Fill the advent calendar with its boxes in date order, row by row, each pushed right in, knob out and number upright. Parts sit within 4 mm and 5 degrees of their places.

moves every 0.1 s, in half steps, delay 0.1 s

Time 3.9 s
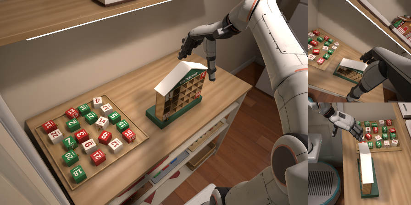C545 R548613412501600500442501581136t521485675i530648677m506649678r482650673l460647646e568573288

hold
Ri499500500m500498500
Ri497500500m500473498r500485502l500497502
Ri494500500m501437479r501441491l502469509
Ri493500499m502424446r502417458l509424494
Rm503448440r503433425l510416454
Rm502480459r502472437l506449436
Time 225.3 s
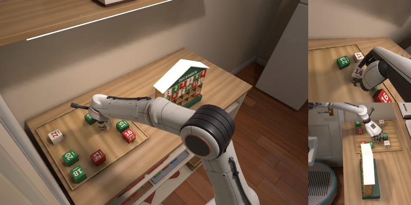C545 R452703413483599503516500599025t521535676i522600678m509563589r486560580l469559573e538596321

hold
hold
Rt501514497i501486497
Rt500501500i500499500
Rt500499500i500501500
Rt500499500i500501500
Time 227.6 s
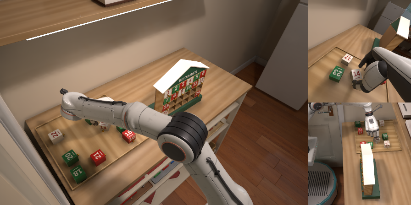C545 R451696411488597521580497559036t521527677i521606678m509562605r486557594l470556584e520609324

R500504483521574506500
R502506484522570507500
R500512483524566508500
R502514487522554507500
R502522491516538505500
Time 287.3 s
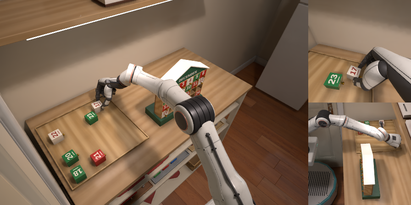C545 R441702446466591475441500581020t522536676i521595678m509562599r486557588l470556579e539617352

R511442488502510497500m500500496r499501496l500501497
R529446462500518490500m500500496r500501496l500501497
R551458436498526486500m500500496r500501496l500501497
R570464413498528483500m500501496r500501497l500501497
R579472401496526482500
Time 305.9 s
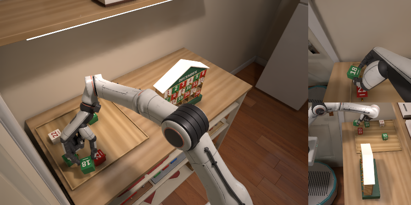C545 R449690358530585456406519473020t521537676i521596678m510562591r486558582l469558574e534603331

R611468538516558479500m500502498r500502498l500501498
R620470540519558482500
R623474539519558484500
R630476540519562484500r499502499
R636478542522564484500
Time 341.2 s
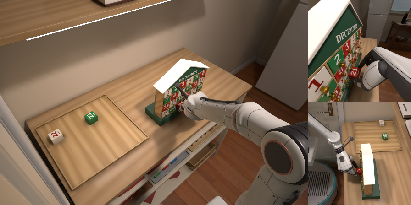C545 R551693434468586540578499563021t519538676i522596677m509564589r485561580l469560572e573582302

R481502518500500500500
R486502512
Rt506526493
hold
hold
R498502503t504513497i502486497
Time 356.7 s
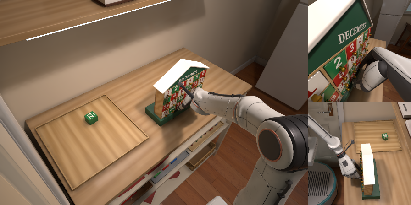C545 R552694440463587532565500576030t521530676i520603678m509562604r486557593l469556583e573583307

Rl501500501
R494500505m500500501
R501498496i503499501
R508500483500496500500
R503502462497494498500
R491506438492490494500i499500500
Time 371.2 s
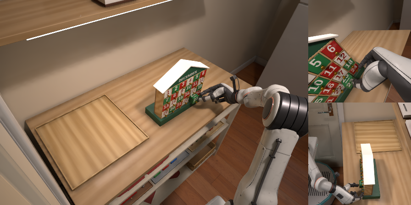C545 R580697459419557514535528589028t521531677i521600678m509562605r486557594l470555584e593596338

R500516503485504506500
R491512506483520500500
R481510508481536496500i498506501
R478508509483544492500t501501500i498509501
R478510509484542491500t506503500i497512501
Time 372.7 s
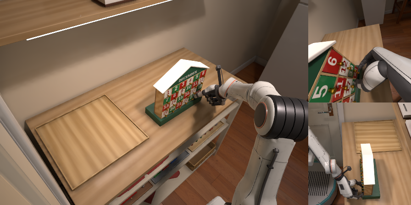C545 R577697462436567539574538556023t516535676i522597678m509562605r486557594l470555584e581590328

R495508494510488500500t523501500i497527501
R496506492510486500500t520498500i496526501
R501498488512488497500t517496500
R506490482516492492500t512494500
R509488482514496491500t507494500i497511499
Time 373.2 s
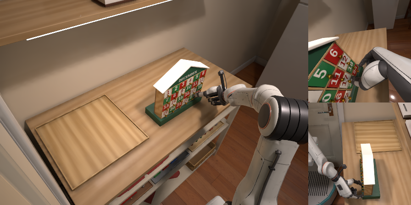C545 R578695458434565538567527569034t536536676i519621679m509562605r486557594l470555584e582588325

R507490488t504493500i501492499
Rt501493501i503481500
Rt498494501i503482499
Rt496494501
Rt494495501
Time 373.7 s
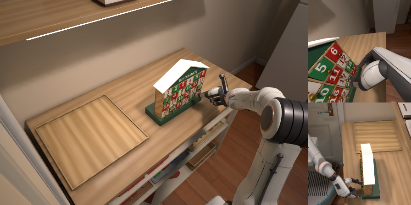C545 R579694457435565540567524570032t535529677i521604678m509562605r486557594l470555584e582587323

R502496494t491490500i500505500
R511492486t489492499i500509500
R524486471t492495499
R542480451t495500500
R550476443
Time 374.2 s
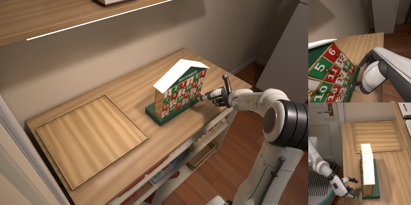C545 R584691451435565540567524570045t522520676i521612678m509562605r486557594l470555584e583586317

R550478443
R542482454
R528488469498498499500
R514494481
R506498492
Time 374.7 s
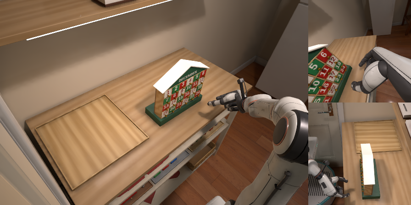C545 R593687441435565540567524570044t521521677i521612678m509562605r486557594l470555584e582583308

hold
hold
R498498499
hold
hold
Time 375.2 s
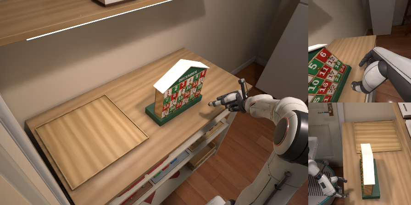C545 R593687440435565540567524570044t521521677i521612678m509562605r486557594l470555584e582583308

hold
hold
hold
hold
hold
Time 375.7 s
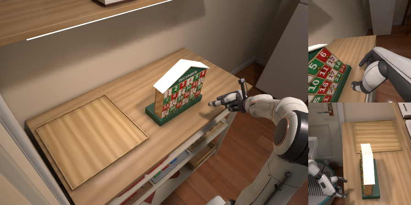C545 R593687440435565539567524570044t521521677i521612678m509562605r486557594l470555584e582583308

done
